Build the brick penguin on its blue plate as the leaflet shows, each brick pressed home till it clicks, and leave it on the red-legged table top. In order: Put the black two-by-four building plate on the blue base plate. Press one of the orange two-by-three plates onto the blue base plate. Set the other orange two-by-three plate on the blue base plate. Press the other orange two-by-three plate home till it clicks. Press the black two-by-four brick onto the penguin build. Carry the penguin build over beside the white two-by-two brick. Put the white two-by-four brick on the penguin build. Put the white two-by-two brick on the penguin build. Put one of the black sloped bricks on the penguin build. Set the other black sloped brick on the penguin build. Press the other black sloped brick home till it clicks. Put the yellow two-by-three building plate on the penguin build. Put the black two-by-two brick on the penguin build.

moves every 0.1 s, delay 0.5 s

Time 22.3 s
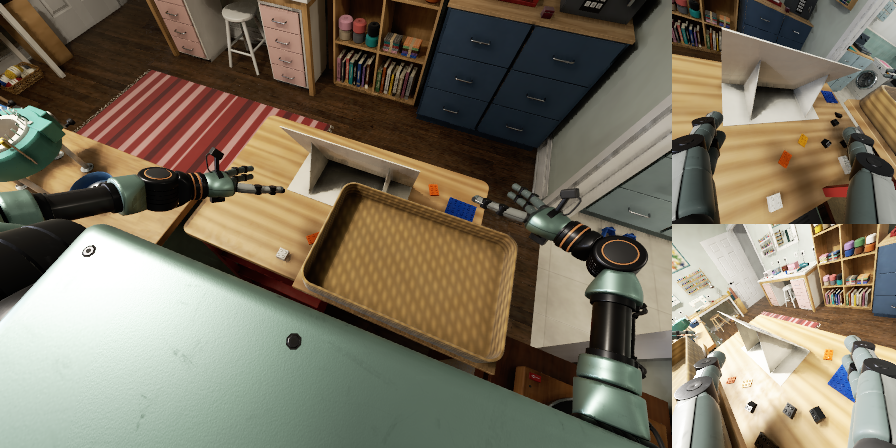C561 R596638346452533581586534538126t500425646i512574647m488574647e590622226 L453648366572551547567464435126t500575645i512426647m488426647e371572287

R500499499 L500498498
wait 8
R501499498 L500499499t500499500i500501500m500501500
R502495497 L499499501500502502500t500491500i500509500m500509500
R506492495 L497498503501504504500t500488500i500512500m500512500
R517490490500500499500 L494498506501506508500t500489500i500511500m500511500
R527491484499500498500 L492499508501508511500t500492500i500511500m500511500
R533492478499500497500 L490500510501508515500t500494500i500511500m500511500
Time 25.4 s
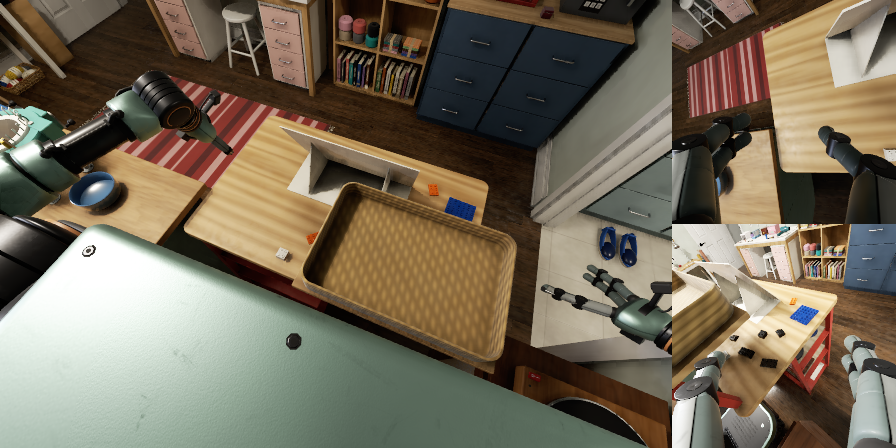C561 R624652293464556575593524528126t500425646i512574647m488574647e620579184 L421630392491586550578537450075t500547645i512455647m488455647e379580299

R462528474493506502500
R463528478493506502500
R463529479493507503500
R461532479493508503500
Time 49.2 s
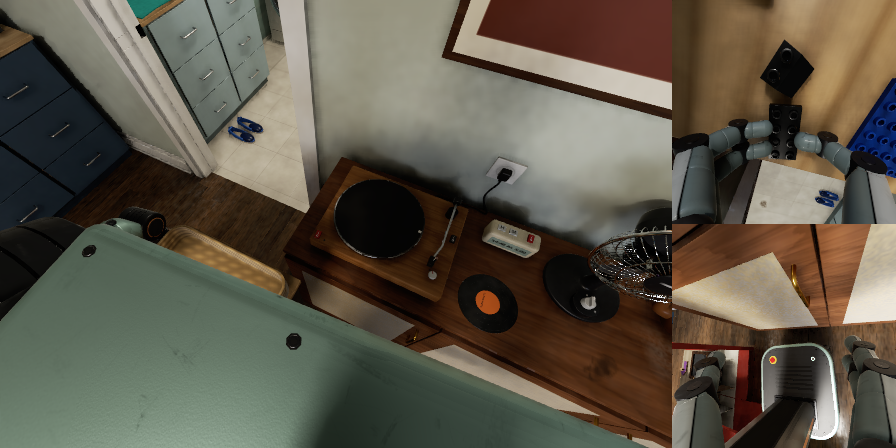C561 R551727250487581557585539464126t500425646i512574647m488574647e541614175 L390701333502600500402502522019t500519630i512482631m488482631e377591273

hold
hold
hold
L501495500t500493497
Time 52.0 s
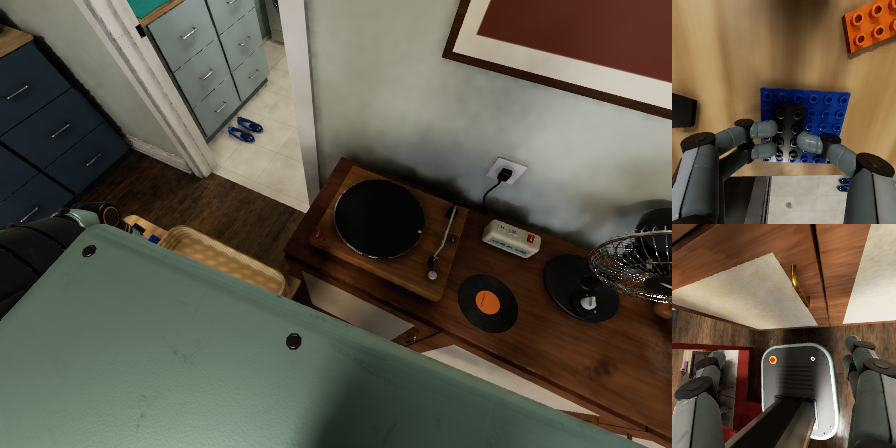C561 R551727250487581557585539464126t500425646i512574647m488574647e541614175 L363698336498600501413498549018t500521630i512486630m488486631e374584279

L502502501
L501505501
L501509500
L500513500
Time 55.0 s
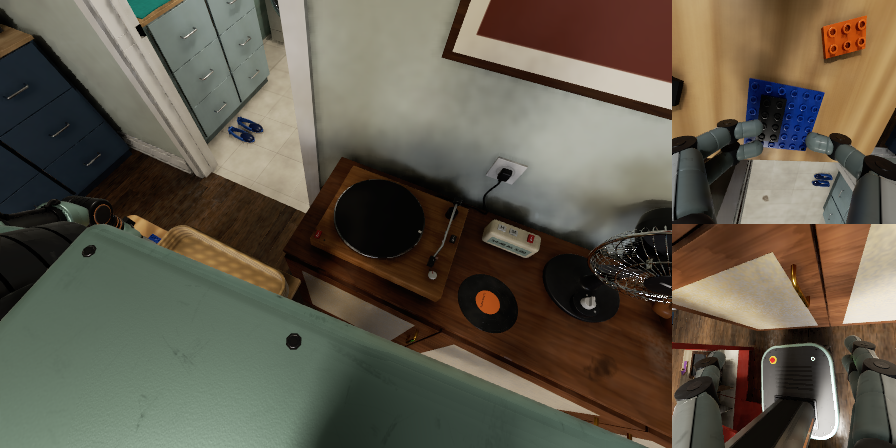C561 R551727250487581557585539464126t500425646i512574647m488574647e541614175 L356690340488599510405486527041t500530629i512472630m488472630e370570284

L478501491511456493500
L482503484509457491500
L485503479507457489500
L489505473502461487500
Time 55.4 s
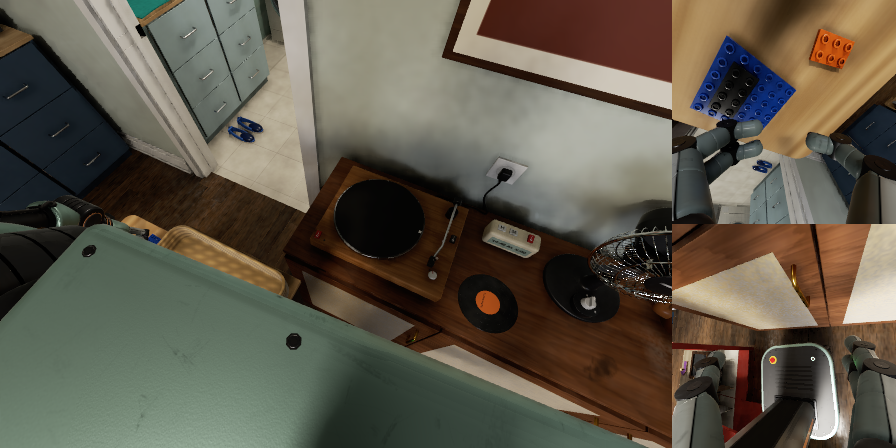C561 R551727250487581557585539464126t500425646i512574647m488574647e541614175 L345687343476595519405482474042t500530629i512472630m488471630e370569284

L493505471498466484500
L498506470495472482500
L501505472494480483500
L503504479496488488500
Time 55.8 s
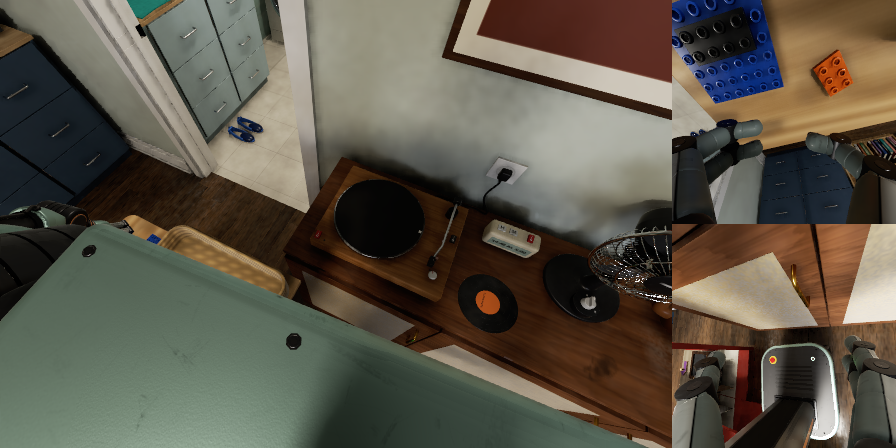C561 R551727250487581557585539464126t500425646i512574647m488574647e541614175 L336688338476596517439498421042t500530629i512472630m488471630e370571282

L503502488
L502500494499499499500
hold
hold
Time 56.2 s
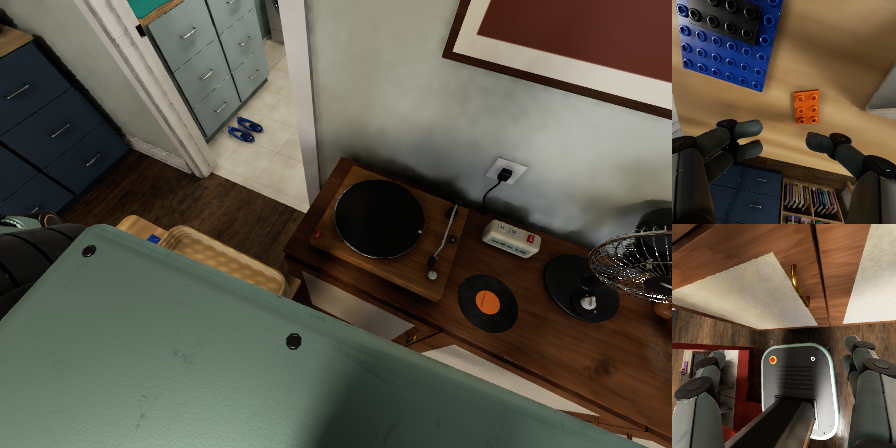C561 R551727250487581557585539464126t500425646i512574647m488574647e541614175 L333691326493600505481504402042t500530629i512472630m488471630e371577279

hold
L501501500
L501505500500499500500
L501511501500498500500
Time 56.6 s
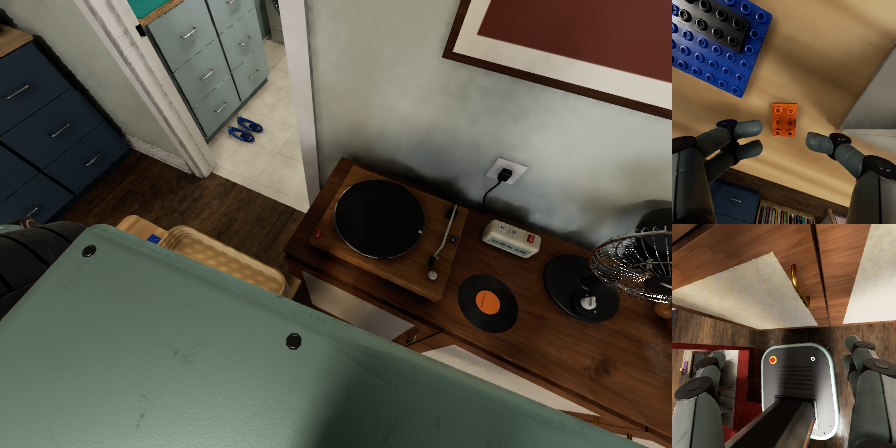C561 R551727250487581557585539464126t500425646i512574647m488574647e541614175 L334692322500600502489502401042t500530629i512472630m488471630e372578278

L501515501500497500500
L501515501
L501513500
L501508500
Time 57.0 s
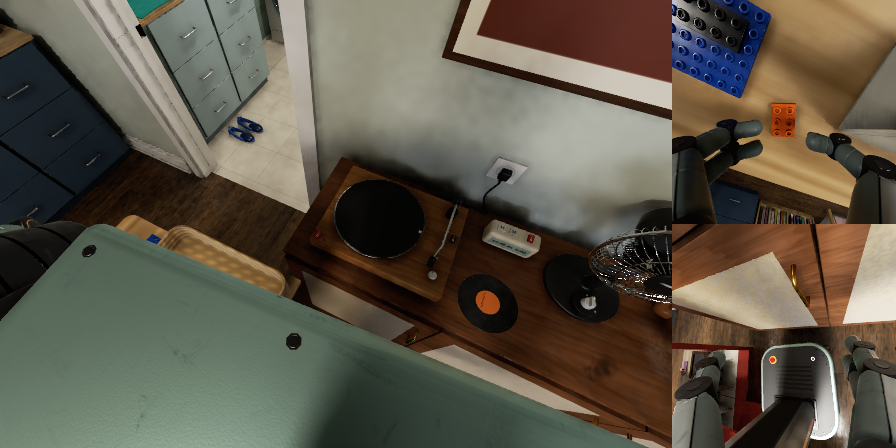C561 R551727250487581557585539464126t500425646i512574647m488574647e541614175 L334693322500600502489502401042t500530629i512472630m488471630e372580278

L502504499
hold
hold
hold
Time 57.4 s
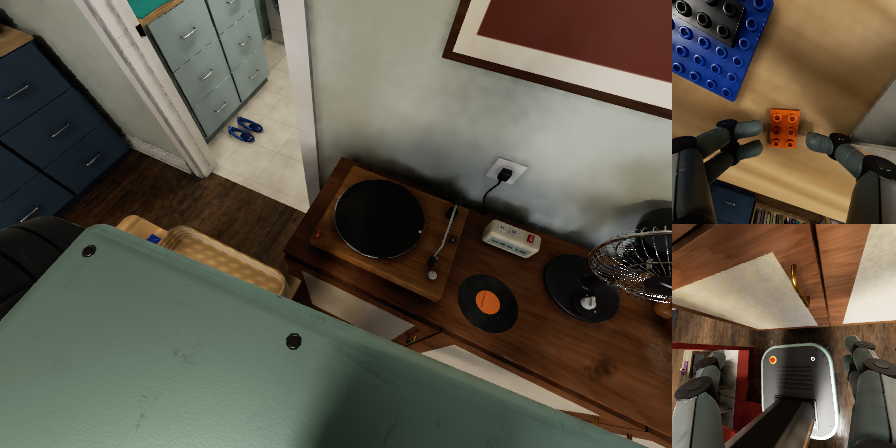C561 R551727250487581557585539464126t500425646i512574647m488574647e541614175 L334700322501600502492502400042t500530629i512472630m488471630e377589279

Lt500491500i500508500m500508500
Lt500487500i500512500m500512500
Li500512500m500512500
Lt500493500i500512500m500512500
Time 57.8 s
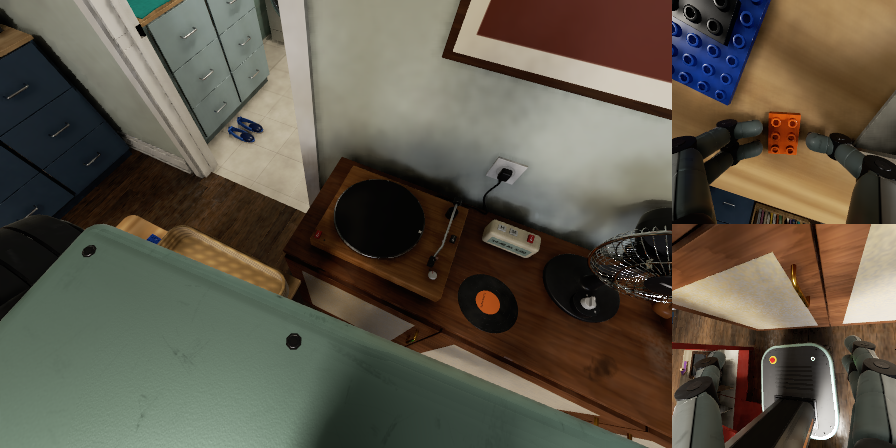C561 R551727250487581557585539464126t500425646i512574647m488574647e541614175 L334701322500600502492502400042t500530629i512472630m488471630e378591280

Lt500498500i500502500m500502500
Lt500504498i500501498m500501498
Lt500503497i500501497m500502497
Lm500501498
Lt500497499i500505499m500505499
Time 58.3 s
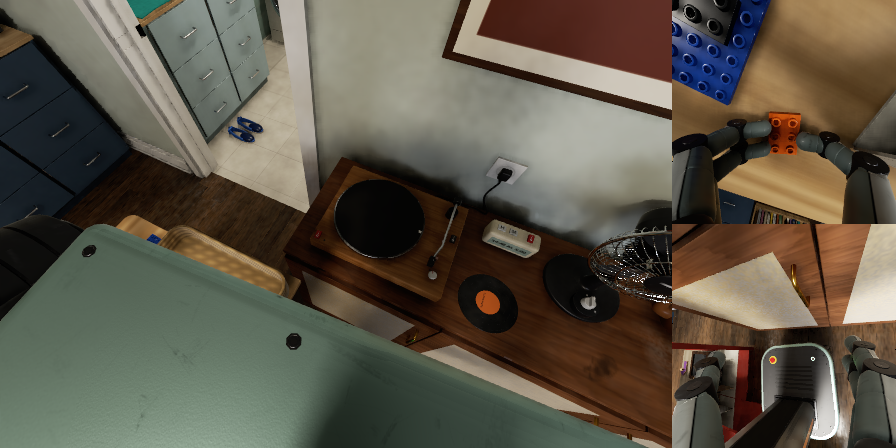C561 R551727250487581557585539464126t500425646i512574647m488574647e541614175 L334701322500600502492502400020t500519630i512482631m488482631e378591279

Lt500496500
Lt500499501i500498501m500499501
L501499500t500496500i500500499m500500499
Lt500494498i500502498m500503498
